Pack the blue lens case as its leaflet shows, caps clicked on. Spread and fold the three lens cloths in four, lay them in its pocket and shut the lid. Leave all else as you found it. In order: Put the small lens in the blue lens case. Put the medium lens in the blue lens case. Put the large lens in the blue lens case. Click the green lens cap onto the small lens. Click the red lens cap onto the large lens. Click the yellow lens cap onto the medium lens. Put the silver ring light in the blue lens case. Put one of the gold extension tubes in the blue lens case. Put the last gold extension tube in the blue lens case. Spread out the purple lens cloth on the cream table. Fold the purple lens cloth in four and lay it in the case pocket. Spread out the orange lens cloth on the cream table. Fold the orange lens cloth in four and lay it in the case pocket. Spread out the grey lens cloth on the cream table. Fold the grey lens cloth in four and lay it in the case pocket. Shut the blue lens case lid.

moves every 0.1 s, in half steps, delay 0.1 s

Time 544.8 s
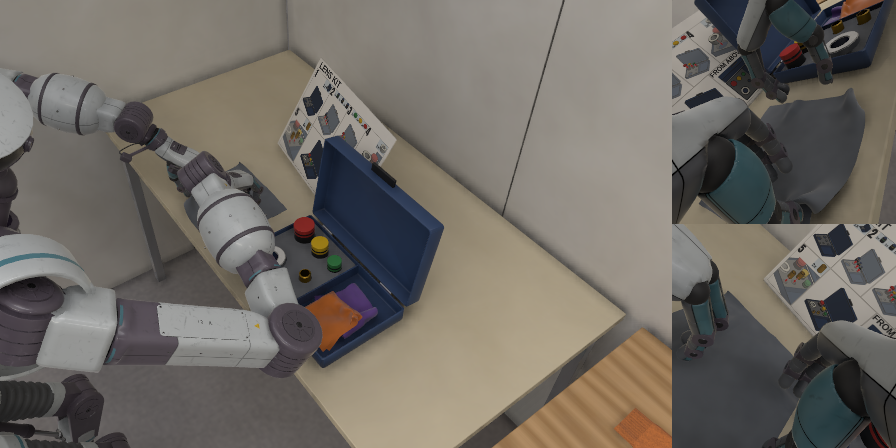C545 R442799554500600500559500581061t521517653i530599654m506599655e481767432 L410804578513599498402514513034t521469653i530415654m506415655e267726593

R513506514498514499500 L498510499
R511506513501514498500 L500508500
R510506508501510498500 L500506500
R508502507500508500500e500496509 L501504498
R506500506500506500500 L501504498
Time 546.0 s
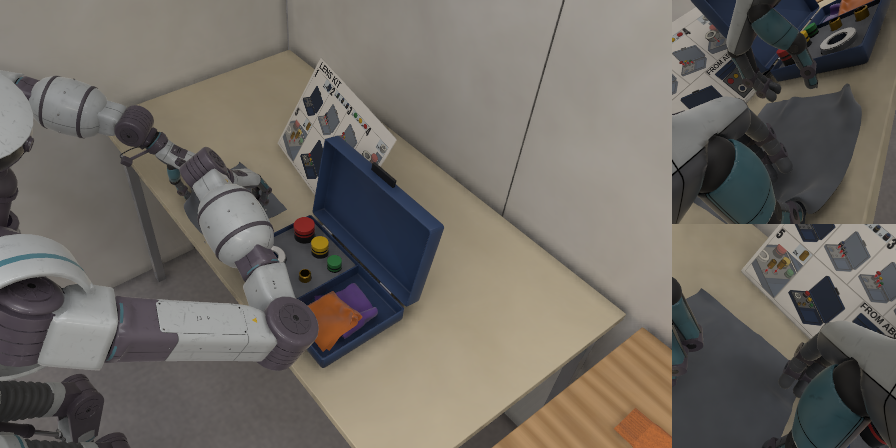C545 R445801557500600500569500572061t521517653i530599654m506599655e479768437 L410807578513599498402514513034t521469653i530415654m506415655e268727593

L500504500
L496504500
L486504501
L477504501
L473504499
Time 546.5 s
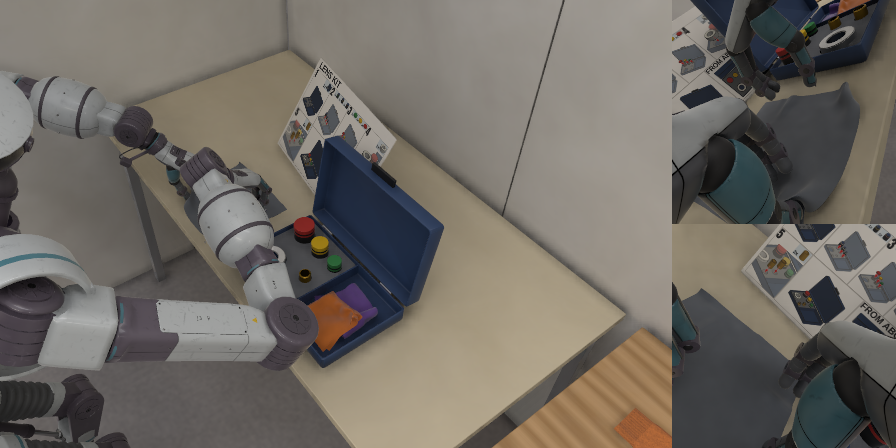C545 R445801557500600500569500572061t521517653i530599654m506599655e479768437 L409808578513599498402513513033t521468653i530415654m506415655e267727593

L473504499t500502501
L475504500t500503501
L474504502
L474504502
L475504500t500504500
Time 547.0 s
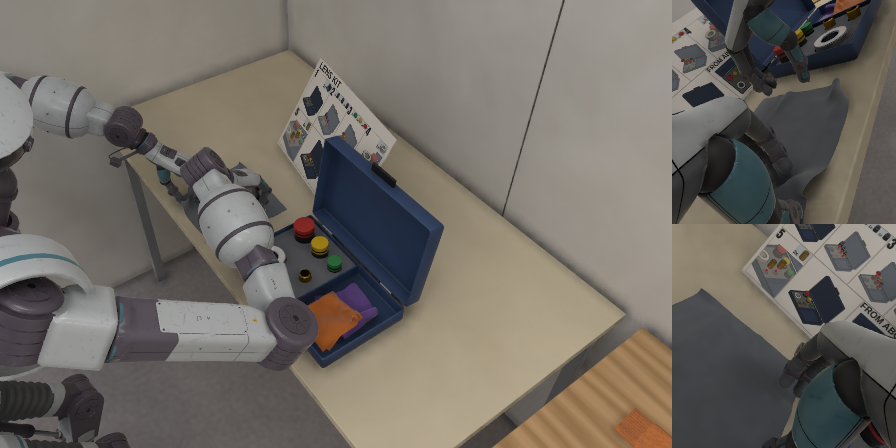C545 R445801557500600500569500572061t521517653i530599654m506599655e479768437 L402807578513599499402514513033t521467653i530415654m506415655e261724591

L475504500
L479504500t500504500
hold
Lt500503501
L499504502t500503501
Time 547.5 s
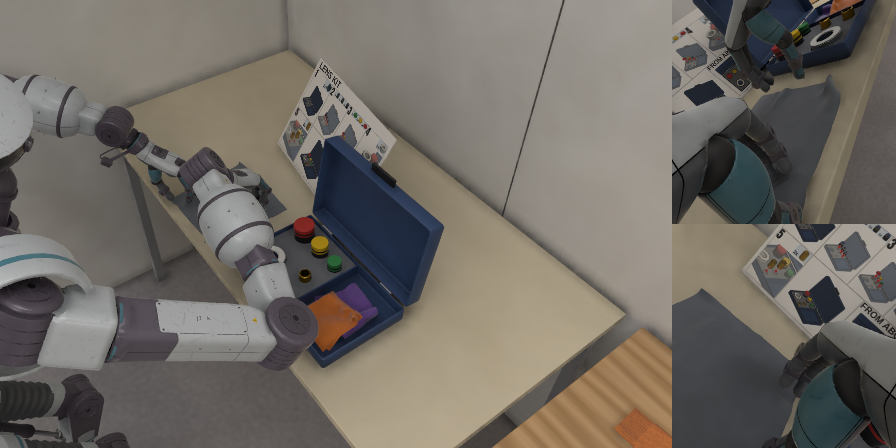C545 R445801557500600500569500572061t521517653i530599654m506599655e479768437 L397808578514599498402514513034t521469653i530415654m506415655e256722589

hold
L497500501t500508500i500496500m500496500
L499492502500498500500t500513500i500493500m500492500
R502502501 L503482504500496500500t500516500i500490500m500490500
R502504501 L504474505499494502500t500510500i500490500m500490500
R502506501 L508476507500490504500t500503500
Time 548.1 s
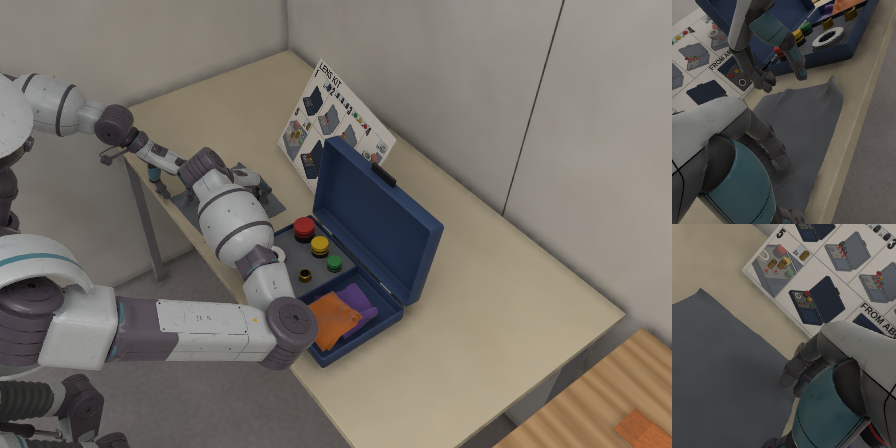C545 R445801557500600500569500572061t521517653i530599654m506599655e479768437 L397806578513599498402513512053t521481653i530408654m506407655e256721588

R500506500 L513484509500486504500t500499500
R500506500 L518494512500484504500
R502506501 L519498515500482504500t500499500
R502506501 L520496513501482503500
R500506500 L520496513501484503500
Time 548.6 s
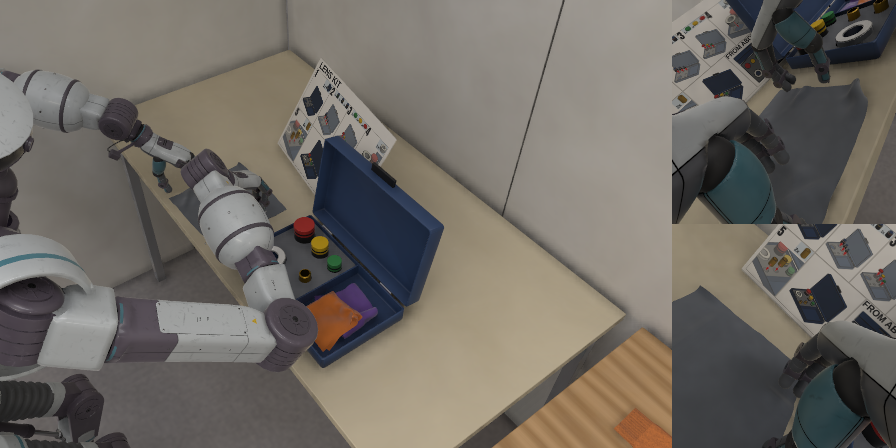C545 R446802558500600500569500572061t521517653i530599654m506599655e478769436 L401802581509600499400509499062t521484653i530401654m506401655e259722590

R500506500 L519496515500484504500
R499506502 L519496515500482504500
R501506503 L519496515501482503500
R502506501 L519496515501484503500
R500506500 L518496512500484504500
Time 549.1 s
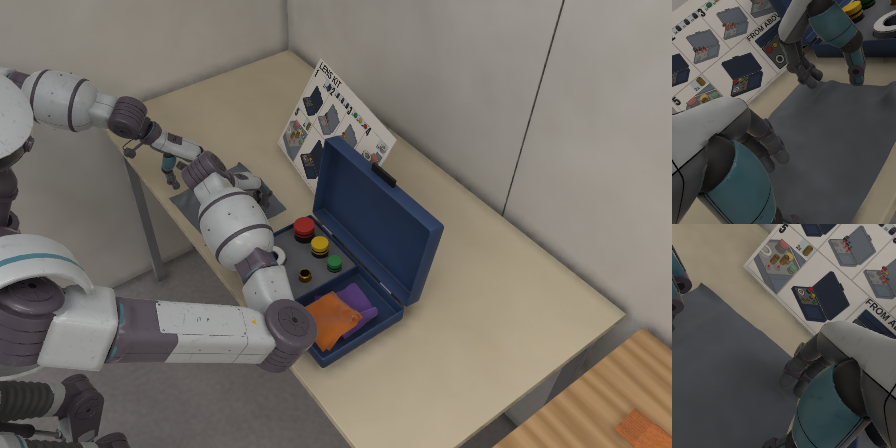C545 R446804558500600500569500572061t521517653i530599654m506599655e478770436 L405801585506600500401506484062t521484653i530401654m506401655e264725592

R500506500 L517498514502482505500
R500506500 L519498515500482504500
R500508500 L521498516501484503500e526504510
R500508500 L518502517501484503500
R500506500 L519508515501482503500
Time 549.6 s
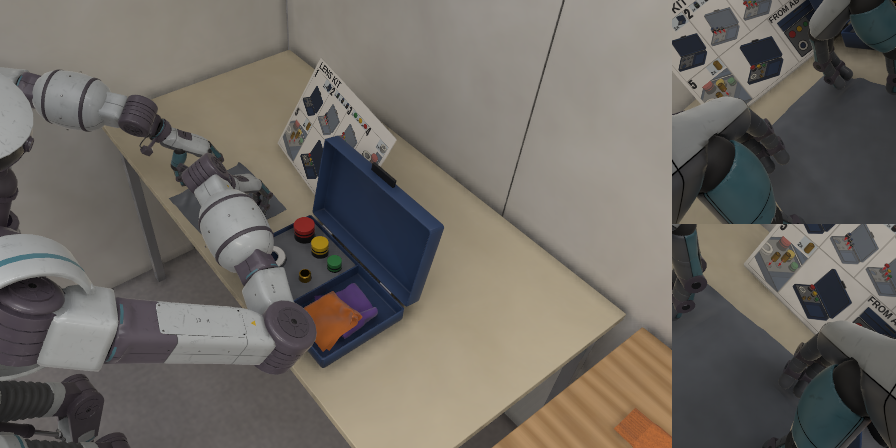C545 R446806558500600500569500572061t521517653i530599654m506599655e478770436 L411800589502600500406502467062t521484653i530401654m506401655e271728595

R500508500 L519514515501482503500
R500508500 L519516515499482502500
R500506500 L516516513499486502500
R500504500 L512516511502490501500
R498504499 L508518507502494501500
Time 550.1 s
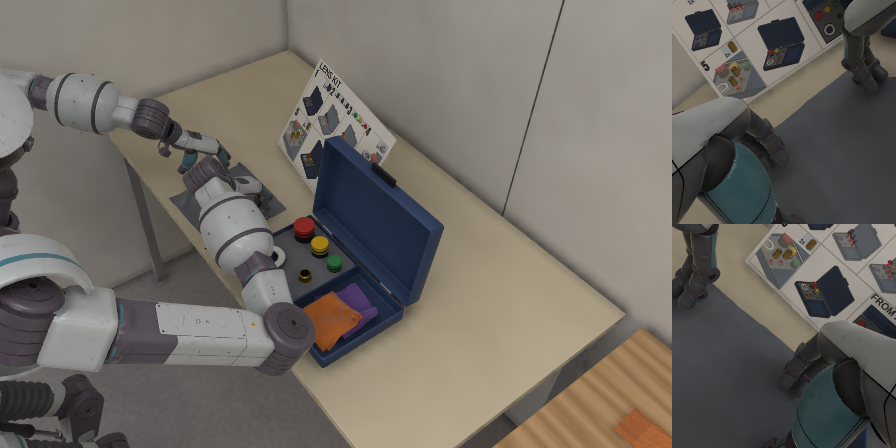C545 R446808558500600500569500572061t521517653i530599654m506599655e477771435 L416804593500600499412500452062t521484653i530401654m506401655e278731596

R498504499 L504518502500496500500
L500512500
L500506500
hold
hold
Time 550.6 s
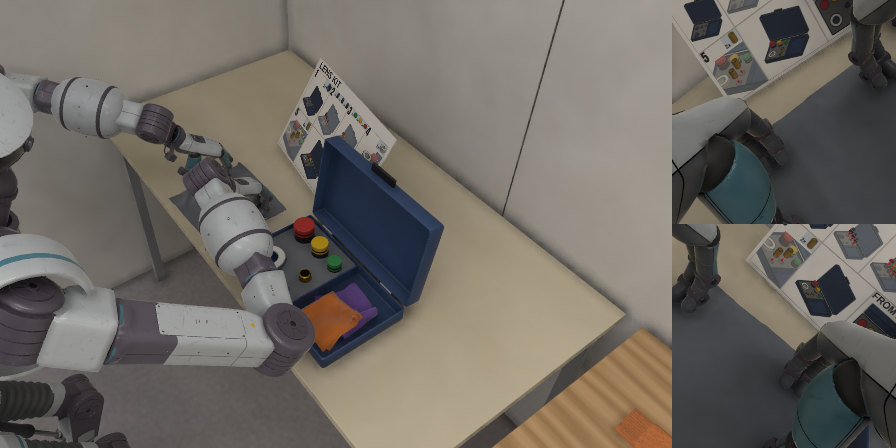C545 R446808558500600500569500572061t521517653i530599654m506599655e477772435 L417807594500600499414500449062t521484653i530401654m506401655e280733596

hold
R500502500 L500502500
R500506500 L500504500
R500508500 L500506500
R500506500 L500508500
R500506500 L500508500
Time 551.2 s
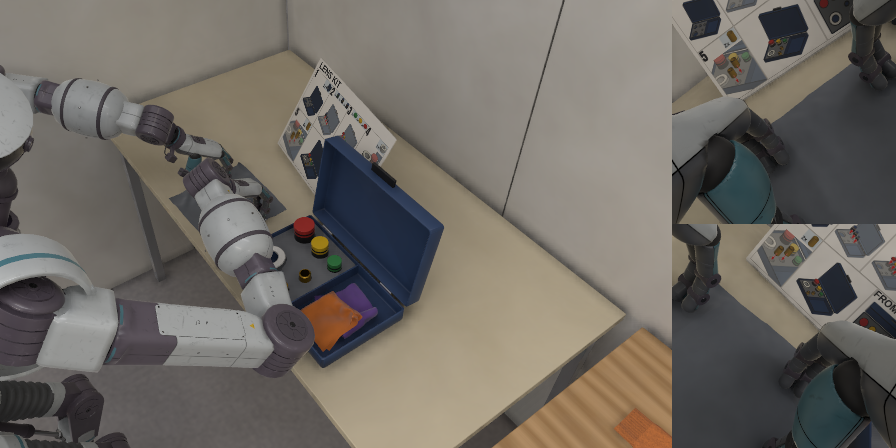C545 R446809558500600500569500572061t521517653i530599654m506599654e477772435 L417808594500600500414500449062t521484653i530401654m506401655e280734596

R500508500 L500508500
L500510500
Lm500499500
R502508501t500499500 L500508500
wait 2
Lt501499500
Rm500501500 Lm500499501
Rt500504500i500497500m500497500 Lt501496500i500503500m500503500
Rt500507500i500493500m500493500 Lt500493500i500507500m500506500
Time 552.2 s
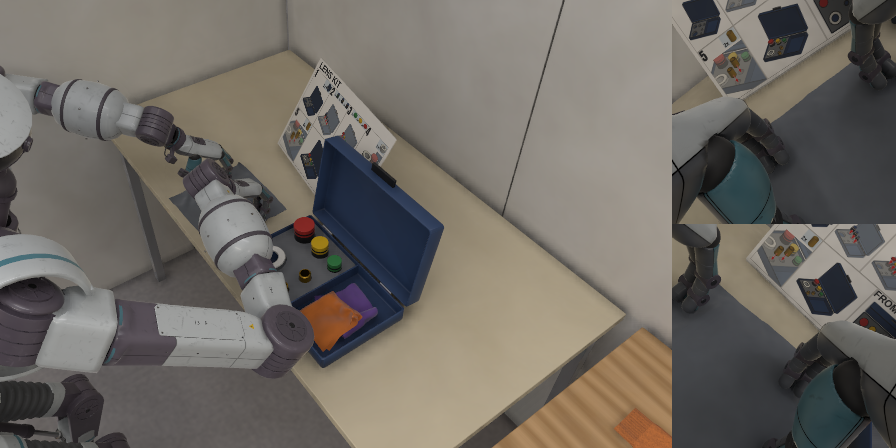C545 R446810558500600500569500572061t521517653i530599654m506599654e477772435 L417808594500600500414500449062t521483653i530401654m506401654e280734596

Rt500511500i500490500m500490500 Lt500490500i500510500m500510500
Rt500512500i500488500m500489500 Lt500488500i500512500m500511500
Rt500511500i500488500m500489500 Lt501489500i500511500m500511500
Rt500511500i500496500m500496500 Lt501489500i500504500m500504500
Rt500504499i500496500m500496500 Lt501496500i500504500m500505500
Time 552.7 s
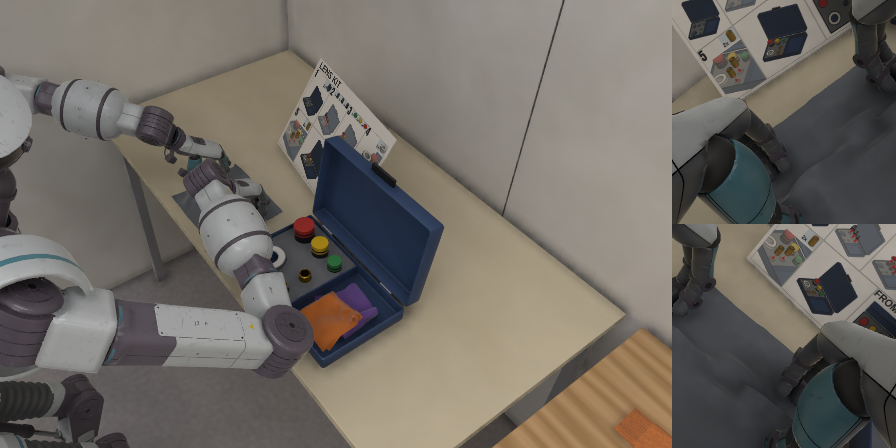C545 R446809558500600500569500572039t521526654i530586655m506586654e477772435 L417808594500600500414500450039t521474654i530414654m506414654e280734596

Rt500506499 Lt500495499i500503500
Ri500498500m500499500 L501510503t500495499i500502500m500501500
Rt501511498i500494499m500498499 Lt501487497i500507498m500502499
Rt502519495i500489497m500495498 Lt502481495i500511497m500505498
Rt502520495i500488496m500494498 Lt502481495i500512497m500506498
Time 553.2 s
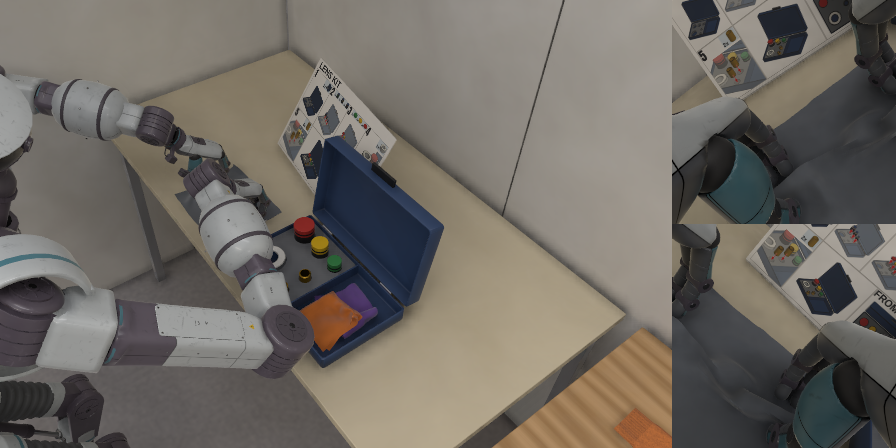C545 R446810558500600500569500572023t522537652i530580654m506581654e477772435 L417809594500600499414500450022t522462652i530421653m506419654e280734596

R500506500i500491498m500495499
Rt500503500i500497500 Lt500497500i500502500
Rt499497502i500500501m500499501 Lt499503502i500499501m500500501
Rt499495502i500502501m500500501 Lt499506503i500497502m500500502
Rt499494502m500500501 Lt499507503
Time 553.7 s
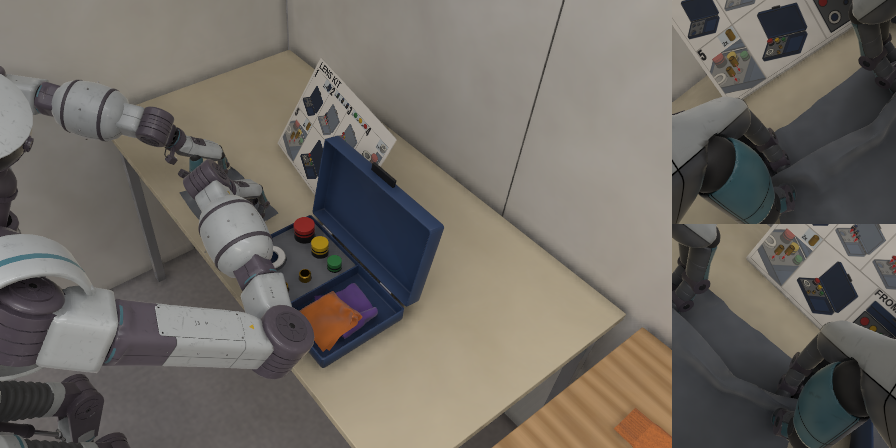C545 R446810558500600500569500572003t523550649i530570652m506575652e477773435 L417809594500600500414500450003t523450649i530429652m506424652e280734596

Rt500494502i500503502m500500501
Rt500494502i500504502m500501501 Lt500504501i500498501m500500501
Rt499492502i500505502 Lt500504501
Rt499494502i500504501m500501501 Li500498501
Ri500503501 Lt499504501
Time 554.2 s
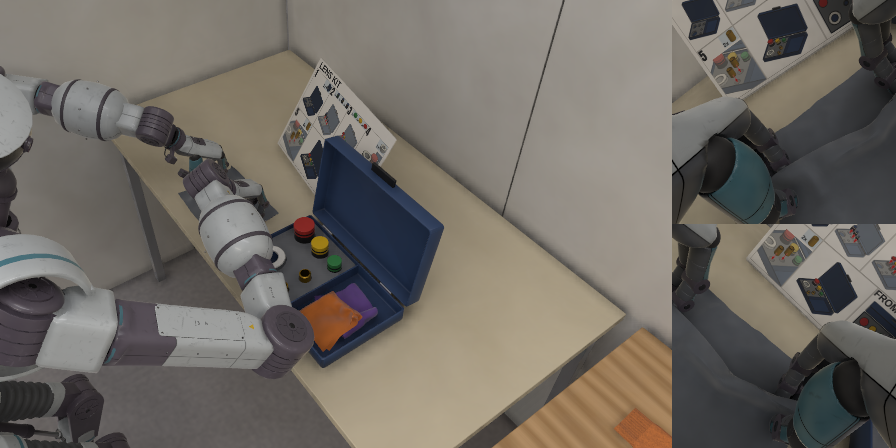C545 R446810558500600500569500572010t522543652i530573653m506576653e477772435 L417809594500600500414500450009t522455652i530428653m506425654e280734596

Li500498501
Rt500497501
Rt500499500m500499500 Lt500502501
Rt500505499i500496499m500497499 Lt500496499i500502499m500502499
Rt501512497i500492498m500495499 Lt501488497i500507498m500505499
Rt502518494i500488496m500494498 Lt502483494i500510496m500506498
Rt502515495m500495498
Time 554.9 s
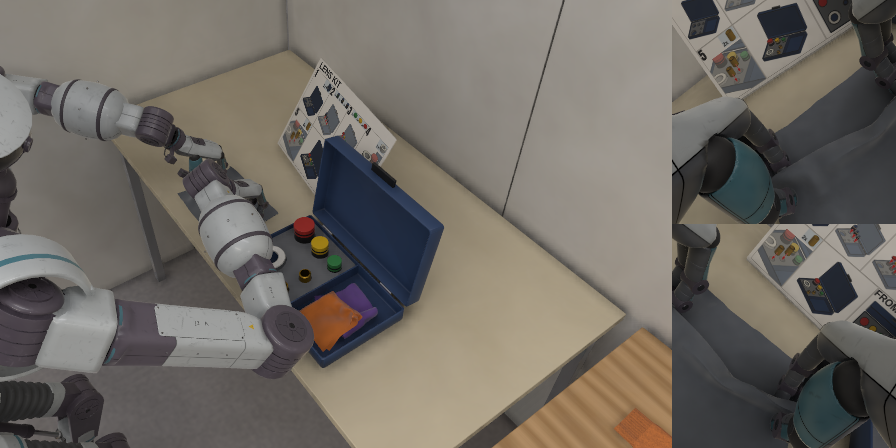C545 R446810558500600500569500572002t522549651i530569653m506572653e477773435 L417809594500600500414500450000t522451651i530431652m506428653e280734596

Rt501512496i499492498m500496499 Lt501489496i499507498m500503499
Rt501511496
Rt501512496
Rt502513495i500491496m500497499 Lt502488496i500508497m500503499
hold
Ri500490496
Lt502487496i500509498
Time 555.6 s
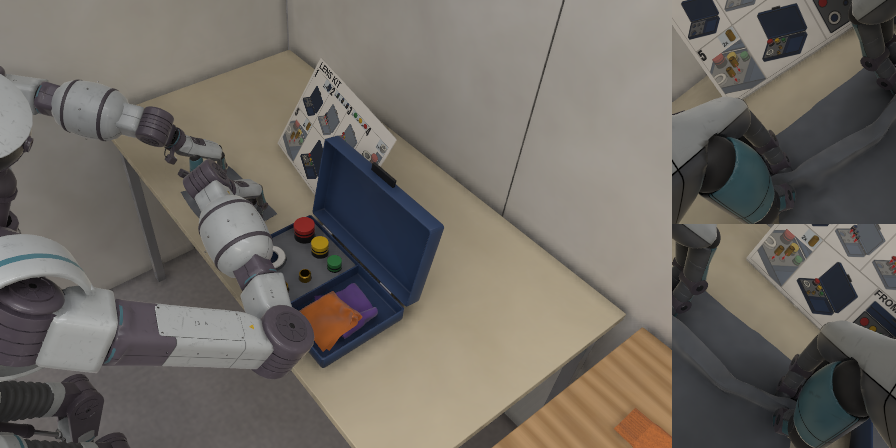C545 R446810558500600500569500572000t522550650i530568653m506568652e477773435 L417809594500600500414500450000t522449651i530432652m506432652e280734596

Ri499490497
Li500509497m500503500
Lt502486495i499510496
Rt502514495m501497499 Lm501503499
Lt502485495m501503499
hold
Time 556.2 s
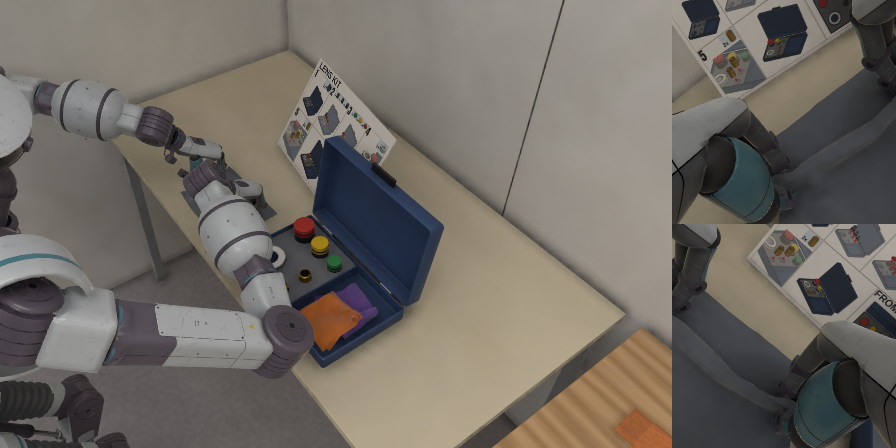C545 R446810558500600500569500572000t521550651i529568653m506567652e477773435 L417809594500600500414500450000t521450651i529432653m506433652e280734596

Ri500490496
Li500511496
Lm500504498
hold
Lt502485494
Lm500504499
R502500501 L499500502
R502492501 L499492502
R500480500 L502480501t502484494
R500468500 L502468501i499512496
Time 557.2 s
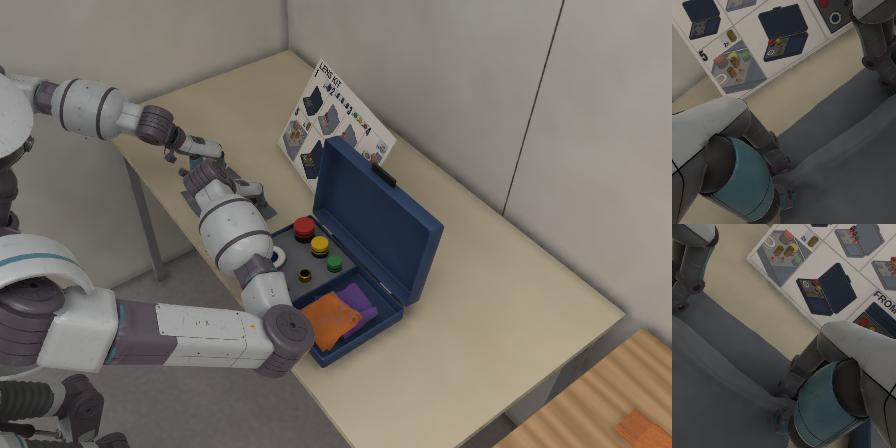C545 R446809558500600500569500572000t521550651i530568653m507567652e477772435 L417808594500600499414500449000t521449651i530432653m506434653e280734596

R498462499 L498460499
R499460497 L497458496
R497460496e509480509 L497458496m500504498
R496460495e511478508 L496460495
R494458494 L492460493
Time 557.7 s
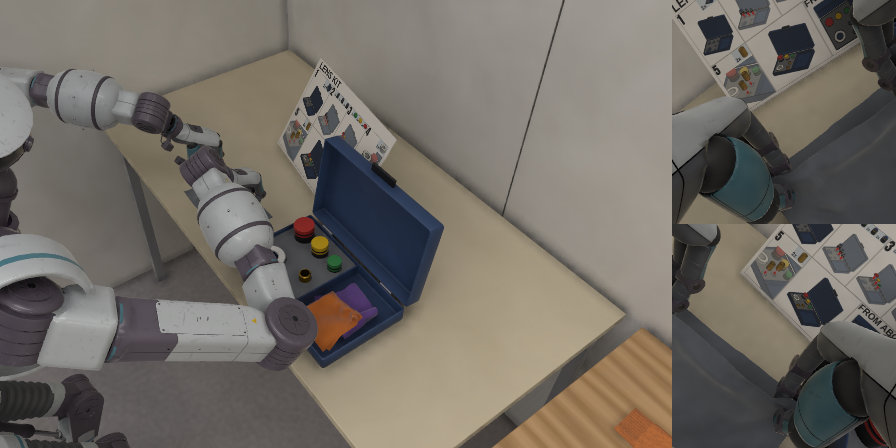C545 R445799557500600500569500572000t521550651i530568653m507567652e478769437 L416798593500600500414500450000t521450652i529433654m506434653e279731597

R493460492 L491458491
R491458491 L491458491
R491460488 L491460488
R492462489 L491460488
R491462491 L490460490e491480500
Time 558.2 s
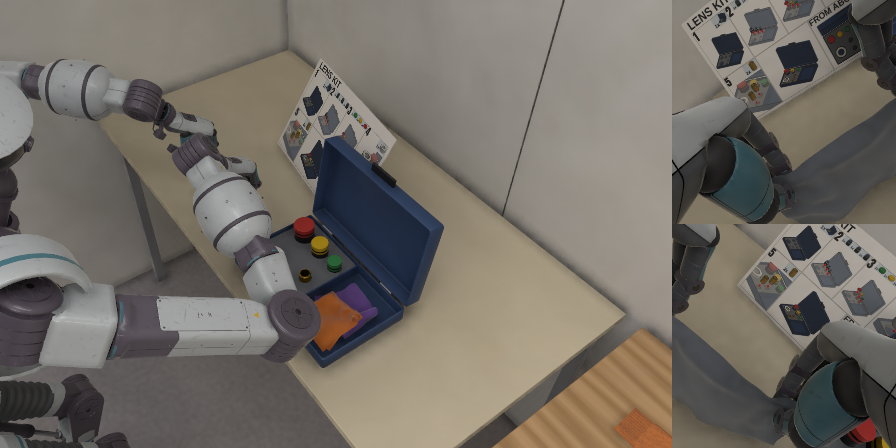C545 R443788555500600500569500572000t521551651i530568653m507567652e480765439 L414787591500600500414500450000t521450652i529433654m506434653e276727596

R490462490 L489462487e491478500
R489464487 L486466488
R485470485 L484472484
R483474481e506488506 L481476481
R483484481e505490503 L481484481
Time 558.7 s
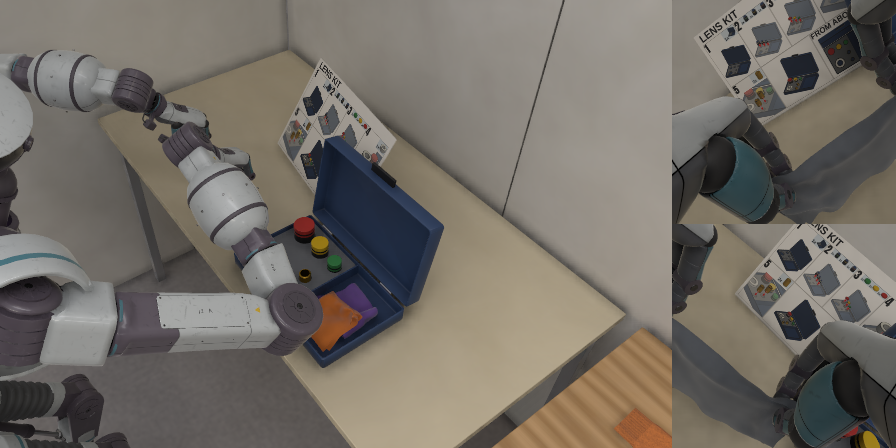C545 R440778551500600500569500572000t521551651i530568653m507567652e481761440 L410777587500600500414500449000t521450652i529433654m506434653e273723596

R483492481 L481492481
R485496485 L485498485
R488498489 L488500489
hold
hold
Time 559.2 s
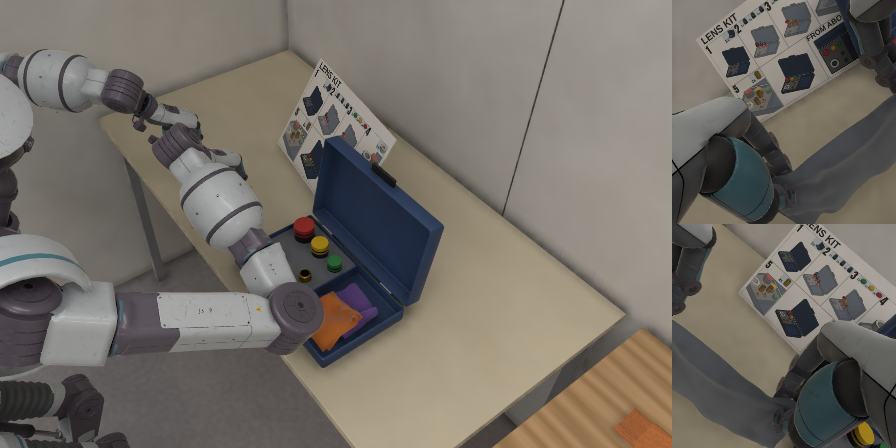C545 R436776547500600500569500572000t521551651i530568653m507567652e481761440 L406775583500600500414500449000t521450652i529433654m506434653e269721595

hold
hold
hold
hold
hold
